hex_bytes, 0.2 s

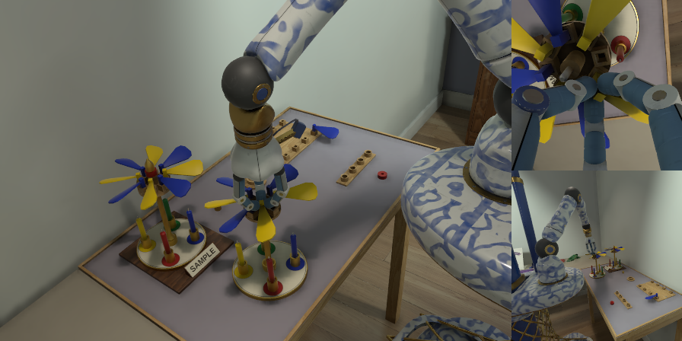R -45 541 650, -1 99 15, 10 15 -98, 6, tips 0 -9 146, 11 3 147, -12 4 147. Base. Camera 761, -6 59 81, 99 10 0

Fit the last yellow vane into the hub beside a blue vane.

7FC81A7EF8637F7824EBE8007C680382981D8017D3823804800800800
